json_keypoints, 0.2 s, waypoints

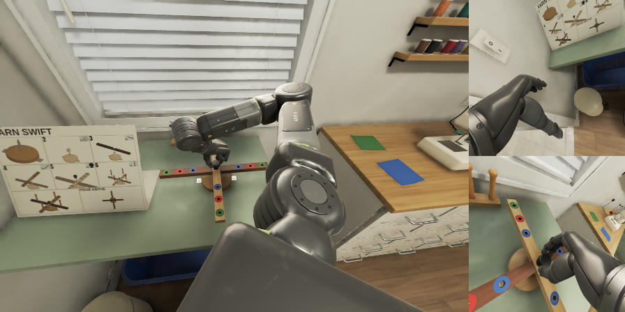R 305 -444 926, 1 0 -100, -29 -96 0, 25, tips 15 26 124, 24 65 125, 6 67 125, -10 43 56, -22 41 51. L 400 296 1042, 0 0 -100, -91 42 0, 96, tips 15 12 123, 21 -106 124, 4 -106 125, -13 -107 122, -28 -104 102. Base. Head -62 43. Camera 49 -74 1387, 31 -65 -69, -89 -46 4
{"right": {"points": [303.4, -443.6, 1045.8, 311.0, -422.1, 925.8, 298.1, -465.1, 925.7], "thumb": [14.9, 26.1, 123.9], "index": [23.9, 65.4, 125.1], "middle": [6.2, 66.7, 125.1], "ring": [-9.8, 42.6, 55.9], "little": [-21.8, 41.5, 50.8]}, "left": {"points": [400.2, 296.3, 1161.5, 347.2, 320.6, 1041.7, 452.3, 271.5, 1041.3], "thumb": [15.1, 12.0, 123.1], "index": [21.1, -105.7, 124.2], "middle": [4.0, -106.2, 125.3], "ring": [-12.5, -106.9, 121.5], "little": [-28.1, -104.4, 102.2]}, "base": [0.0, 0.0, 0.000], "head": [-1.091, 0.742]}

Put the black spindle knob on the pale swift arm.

{"right": {"points": [304.6, -442.7, 1044.6, 318.0, -437.9, 924.6, 290.8, -448.0, 924.6], "thumb": [17.9, 49.7, 116.3], "index": [21.9, 53.8, 122.1], "middle": [6.2, 55.2, 121.1], "ring": [-9.9, 42.8, 55.6], "little": [-21.0, 40.3, 51.8]}, "left": {"points": [400.9, 296.4, 1161.3, 347.8, 321.1, 1041.5, 452.8, 271.8, 1041.0]}, "base": [0.1, 0.0, 0.000]}
